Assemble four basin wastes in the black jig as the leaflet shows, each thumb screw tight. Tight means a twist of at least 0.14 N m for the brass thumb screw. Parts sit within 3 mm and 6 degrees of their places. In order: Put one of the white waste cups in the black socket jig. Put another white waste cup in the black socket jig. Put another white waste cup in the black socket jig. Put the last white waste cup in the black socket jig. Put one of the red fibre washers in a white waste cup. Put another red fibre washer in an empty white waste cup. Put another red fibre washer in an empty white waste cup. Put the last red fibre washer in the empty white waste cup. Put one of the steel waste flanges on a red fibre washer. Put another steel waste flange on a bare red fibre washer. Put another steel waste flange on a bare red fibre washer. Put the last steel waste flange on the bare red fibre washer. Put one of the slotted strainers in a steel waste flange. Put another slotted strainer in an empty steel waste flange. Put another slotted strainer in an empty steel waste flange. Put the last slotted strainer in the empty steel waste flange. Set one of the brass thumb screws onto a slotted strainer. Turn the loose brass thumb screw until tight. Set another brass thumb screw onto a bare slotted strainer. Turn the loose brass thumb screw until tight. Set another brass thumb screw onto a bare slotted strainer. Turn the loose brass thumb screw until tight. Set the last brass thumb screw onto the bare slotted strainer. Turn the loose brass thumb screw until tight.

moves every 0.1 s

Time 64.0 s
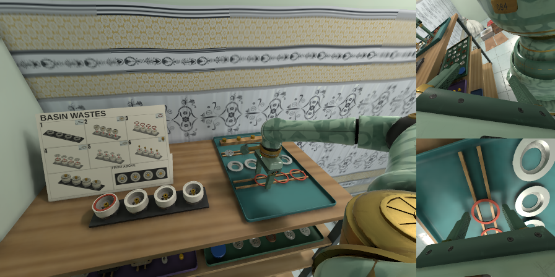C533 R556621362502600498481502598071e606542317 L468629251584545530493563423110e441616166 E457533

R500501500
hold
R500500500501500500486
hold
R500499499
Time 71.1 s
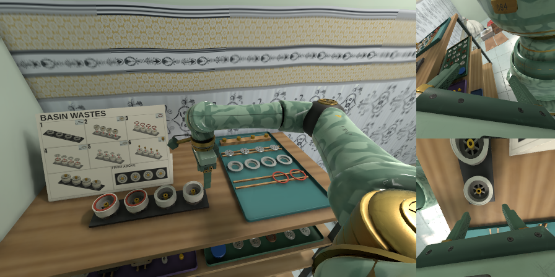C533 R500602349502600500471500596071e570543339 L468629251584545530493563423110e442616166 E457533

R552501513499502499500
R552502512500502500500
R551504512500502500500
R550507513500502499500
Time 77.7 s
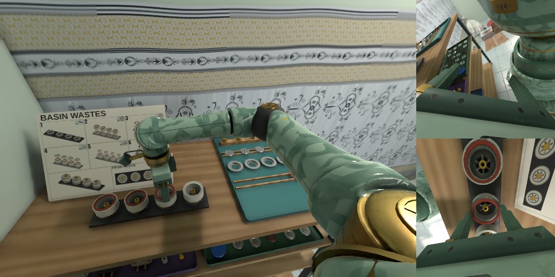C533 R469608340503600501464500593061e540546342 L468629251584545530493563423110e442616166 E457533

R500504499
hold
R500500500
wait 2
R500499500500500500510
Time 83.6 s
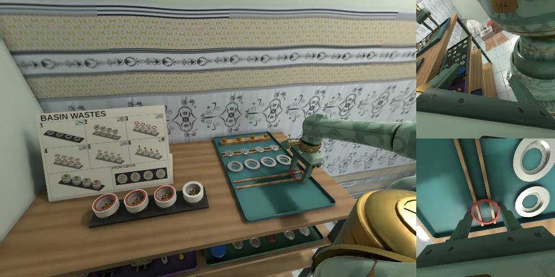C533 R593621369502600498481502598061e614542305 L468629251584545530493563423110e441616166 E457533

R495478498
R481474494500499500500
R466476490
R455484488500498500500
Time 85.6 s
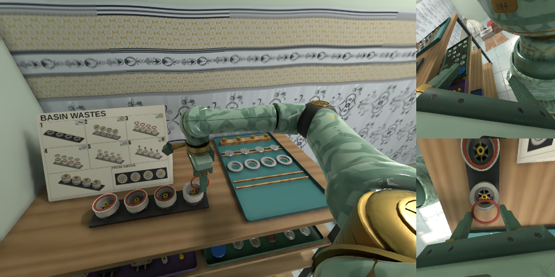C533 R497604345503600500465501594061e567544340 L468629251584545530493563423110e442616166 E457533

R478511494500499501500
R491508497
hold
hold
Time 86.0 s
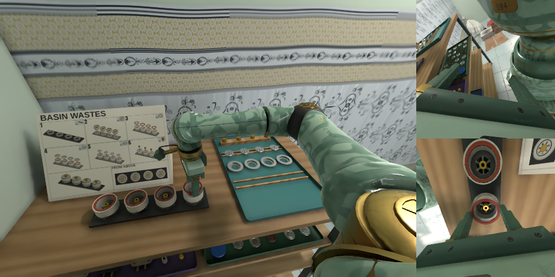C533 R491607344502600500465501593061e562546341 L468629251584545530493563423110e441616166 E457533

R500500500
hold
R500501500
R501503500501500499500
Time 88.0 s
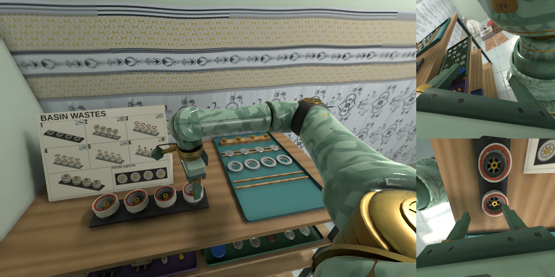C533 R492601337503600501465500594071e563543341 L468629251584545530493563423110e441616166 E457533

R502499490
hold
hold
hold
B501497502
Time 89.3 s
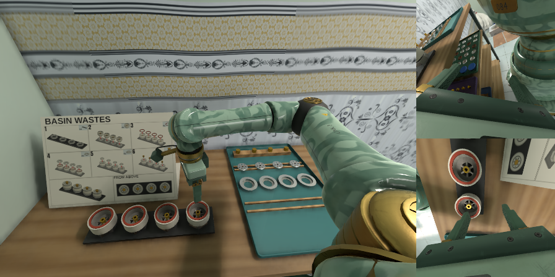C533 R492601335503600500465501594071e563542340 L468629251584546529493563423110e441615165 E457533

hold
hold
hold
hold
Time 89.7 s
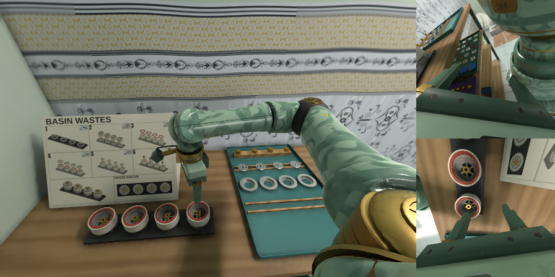C533 R492601335503600501465501594071e563542341 L468629251584545530493563423110e441616166 E457533

hold
R506496502500501500504
R515495507500502500500
R527500513500504500500
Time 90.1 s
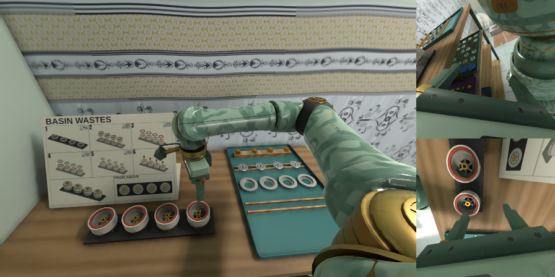C533 R495600337503600501466501594075e566542340 L468629251584545530493563423110e442616166 E457533

R536506517500506500500
R541506519500507500500
R543503520500507500500
R543501521500507500500
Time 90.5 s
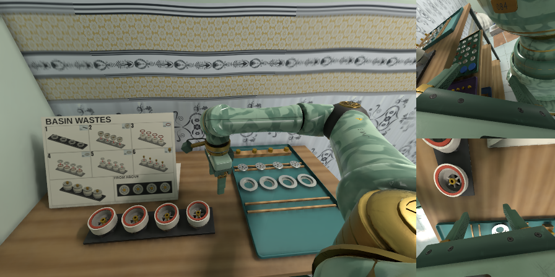C533 R510602343503600500474501597075e583543334 L468629251584545530493563423110e441616166 E457533

R543502521500507500500
R542506520500507500500
R541510519500507500500
R538517517500506500500
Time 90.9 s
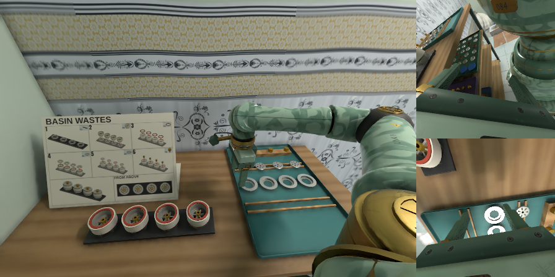C533 R531605353502600499486501599075e596542326 L468629251584545530493563423110e441616166 E457533

R533523516501505500500
R523523511501504499500
R513519506
R505510502500501500500
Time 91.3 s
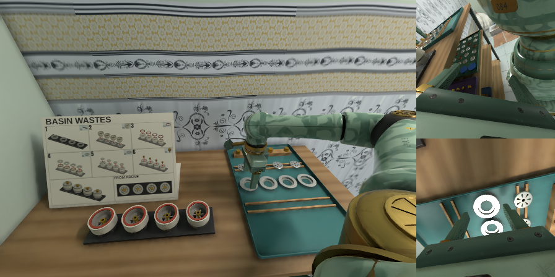C533 R541614358502600499491501600075e601543322 L468629251584545530493563423110e441616166 E457533

hold
hold
hold
R500500500
hold
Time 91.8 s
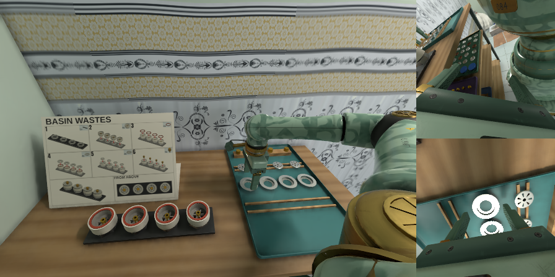C533 R542615358502600499492501600075e601543322 L468629251584545530493563423110e441616166 E457533

R500504500
R499511500
R499515500
R500513500
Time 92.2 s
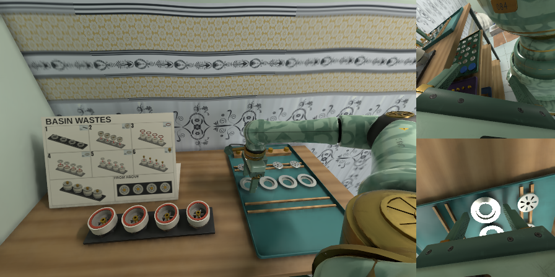C533 R542620358502600499492501600075e600543323 L468629251584545530493563423110e442616166 E457533

R501508499
R501503499
hold
hold
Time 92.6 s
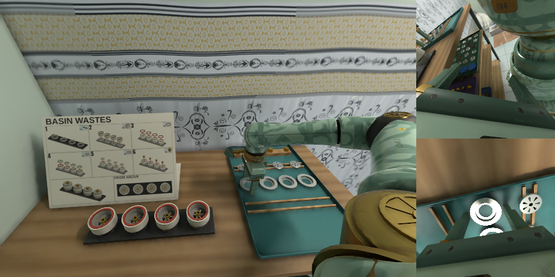C533 R542622358502600499492501600075e600544323 L468629251584545530493563423110e441616166 E457533

R500499500501500500486
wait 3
R500500500500500500494
hold
hold
R499488499
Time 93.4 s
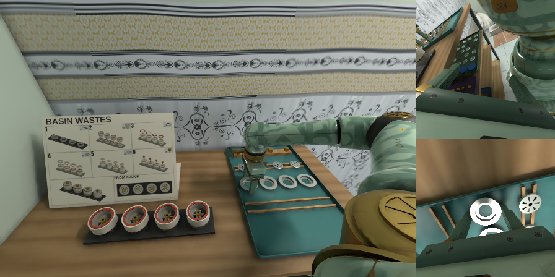C533 R542622358502600500492501600065e600544323 L468629251584545530493563423110e441616166 E457533

R496476498
R484467494500499500500
R471464489
R460471485499498500500
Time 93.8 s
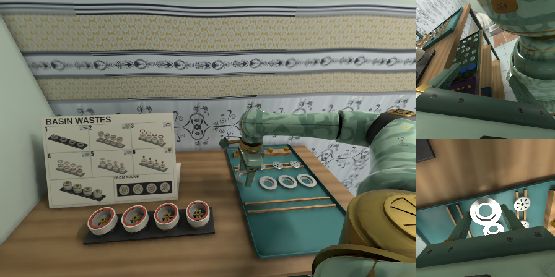C533 R535609356502600500491500600065e598543324 L468629251584545530493563423110e441616166 E457533

R453481483499497500500e471500522
R450490482e463499524
R449495481500498500500
R449498480500497500500
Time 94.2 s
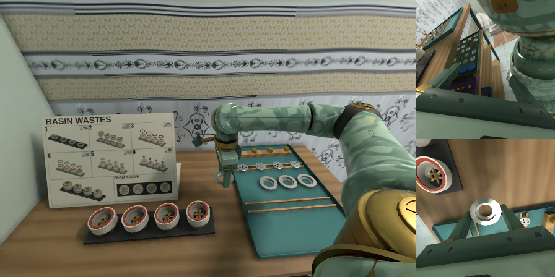C533 R517604350503600500488500599065e583543334 L468629251584545530493563423110e441616166 E457533

R449499481
R449499481500498501500
R449499480500497501500
R449499480
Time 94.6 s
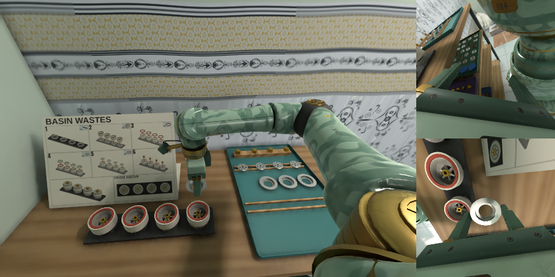C533 R491603341503600501484500599065e562543341 L468629251584545530493563423110e441616166 E457533

R448499481500498501500
R448499481501497501500
R449500481501497501500
R449500481500498501500
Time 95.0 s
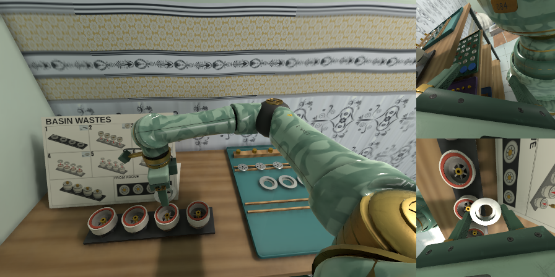C533 R471603334503600502481499598065e539543342 L468629251584545530493563423110e442616166 E457533

R449499481500498501500
R449499481500498501500
R449499481500498501500
R449500482501497501500
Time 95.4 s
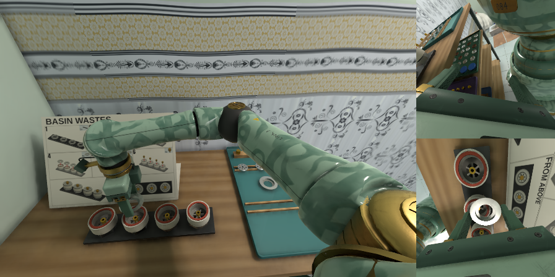C533 R449603326503600502478499598065e516544335 L468629251584545529493563423110e442616166 E457533

R451501483
R463505486500498501500
R476508491
R489506497
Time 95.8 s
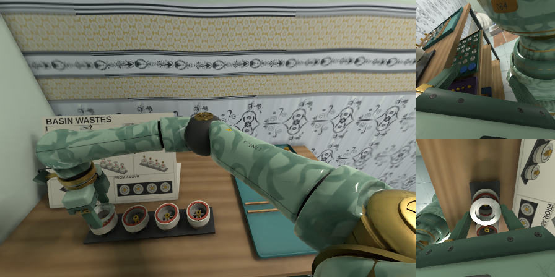C533 R429605319503600502474498597065e500546326 L468629251584545530493563423110e442616166 E457533

R497502500
hold
hold
R500501500
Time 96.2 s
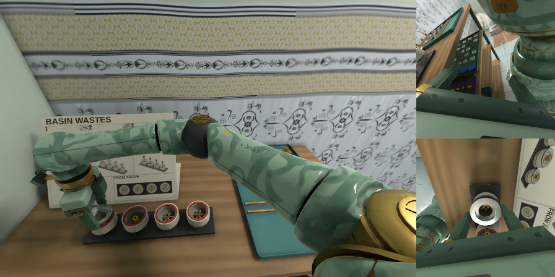C533 R428606319502600503474498597065e499546325 L468629251584545530493563423110e442616166 E457533

R501502500
R501503500
R501505501
R500505500
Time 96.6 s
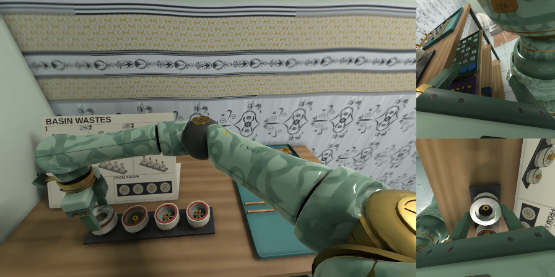C533 R429608320502600502474498597065e499547325 L468629251584545530493563423110e442616166 E457533

R500505500
R500504500
hold
hold
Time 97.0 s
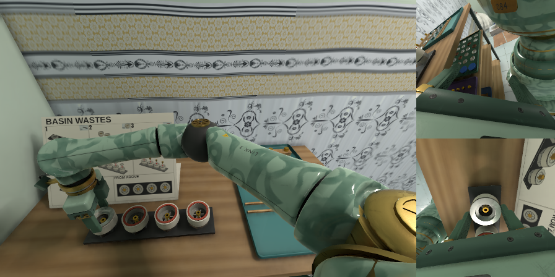C533 R428609320502600503474498597065e499548325 L468629251584545530493563423110e442616166 E457533

R501500499500500500510
hold
R500500500
hold
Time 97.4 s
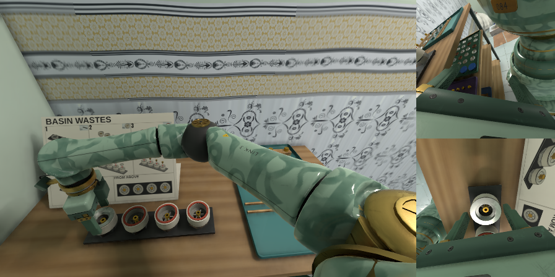C533 R429610320502600502474498597075e499548325 L468629251584545530493563423110e442616166 E457533

hold
R503491500
R507481501
R520480506500501500500
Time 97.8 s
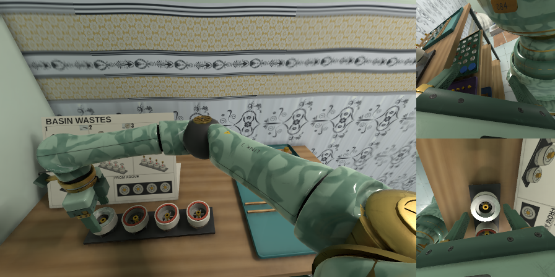C533 R429607320502600502474498597075e501546326 L468629251584545530493563423110e442616166 E457533

R537487512500502500500
R547494516499502500500
R550498516499502499500
R549500515
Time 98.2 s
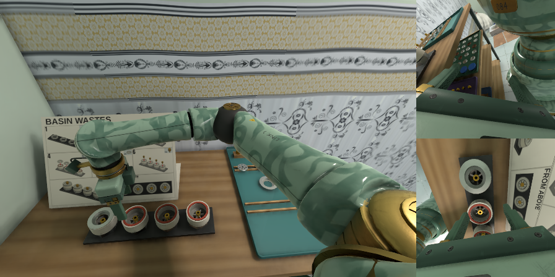C533 R445602325502600502477498597075e518543336 L468629251584545530493563423110e441616166 E457533

R549500515500502499500
R550500516
R550500516500502499500
R550500516499502499500
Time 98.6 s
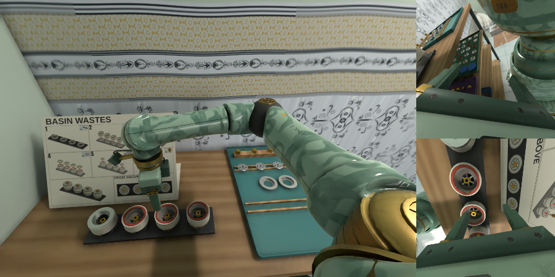C533 R469602332502600502480499598075e540543342 L468629251584545530493563423110e441616166 E457533

R550500516499502499500
R550500516500502500500
R550500516500502500500
R550500516500502499500
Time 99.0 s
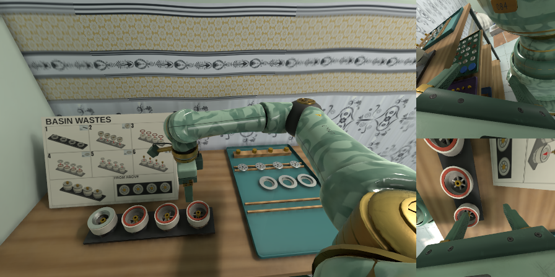C533 R491602338501600501483499598075e562543341 L468629251584545530493563423110e441616166 E457533

R550500515
R550500515500502499500
R550500516
R549502516500502499500
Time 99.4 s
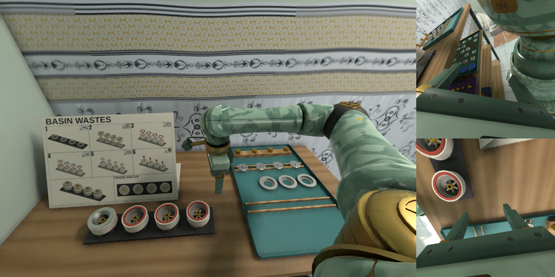C533 R512602345502600500485500599075e583543334 L468629251584545530493563423110e441616166 E457533

R549503516500502499500
R549506516500502499500
R548509515500502500500
R547512515500502500500
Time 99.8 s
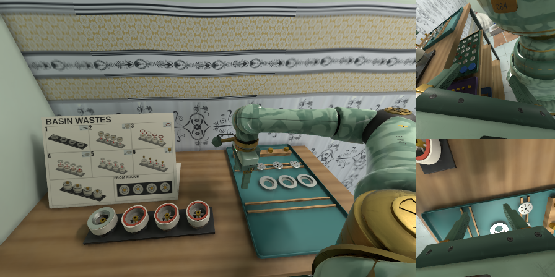C533 R534605351502600500488501599075e599542323 L468629251584545530493563423110e441616166 E457533

R547514515
R547514515500502499500
R546513514
R537513511500502500500e514501485
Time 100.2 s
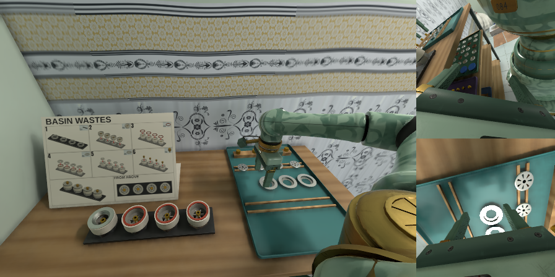C533 R552611357502600499490501600075e608540314 L468629251584545530493563423110e441616166 E457533

R524514507
R512510504
hold
hold
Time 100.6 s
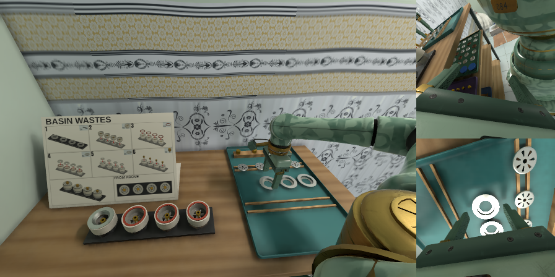C533 R561616359502600498492502600075e610541311 L468629251584545530493563423110e441616166 E457533

R500499500
hold
R500502500
R499508500
R499514500501500500500
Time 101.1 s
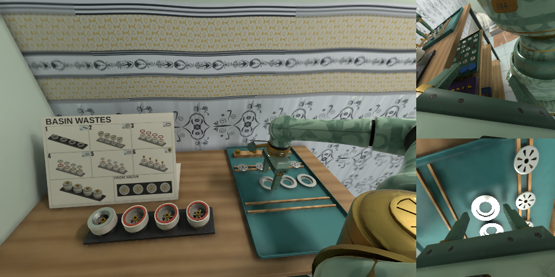C533 R561617359502600498492502600075e610541312 L468629251584545530493563423110e441616166 E457533

R500513500
R501509500
hold
R500501500
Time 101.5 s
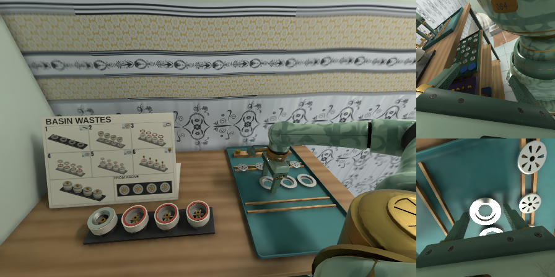C533 R561622359502600499492501600075e609541313 L468629251584545530493563423110e441616166 E457533

R500500500500500500485
hold
hold
hold
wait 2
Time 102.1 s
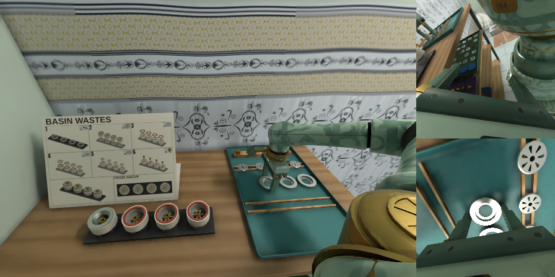C533 R561622359502600499492501600065e609541313 L468629251584545530493563423110e441616166 E457533

hold
hold
R499488499500500500494
R495477498
R482472493500499500500
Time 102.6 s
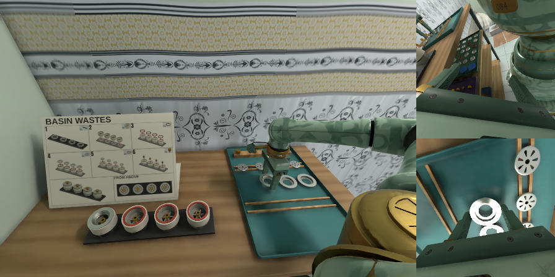C533 R560617359502600499492501600065e610541312 L468629251584545530493563423110e441616166 E457533

R468473487
R458478484499498500500
R453484482499497500500
R452488482
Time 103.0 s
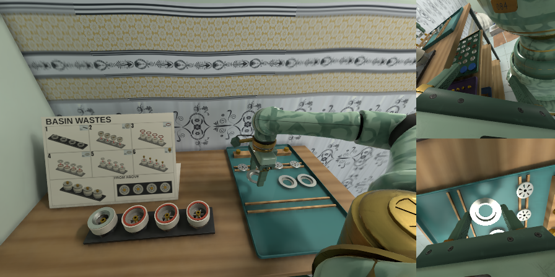C533 R543607353502600499489501599065e604541318 L468629251584545530493563423110e441616166 E457533

R452490482500498500500
R451492481500497500500
R451494481
R451496481500498501500e462500524
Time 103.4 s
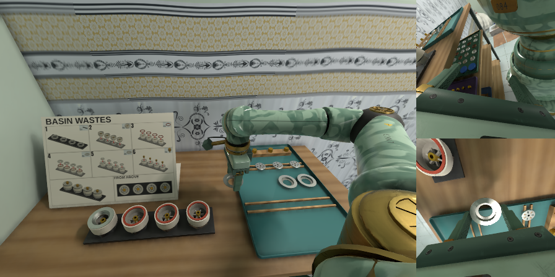C533 R522604346503600500486500599065e591543330 L468629251584545530493563423110e441616166 E457533

R451497481500497501500
R451498482
R451500481500498500500
R452500481500497501500
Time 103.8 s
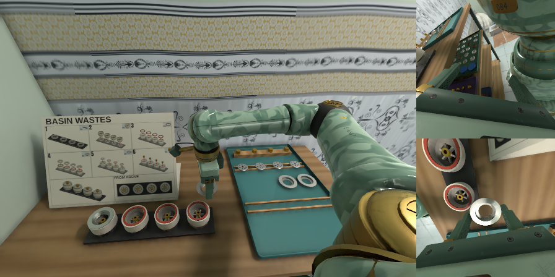C533 R500603338503600501483500598065e571543339 L468629251584545530493563423110e442616166 E457533

R451499481500497501500
R451499481500498501500
R451499481500498501500
R451500482500498501500
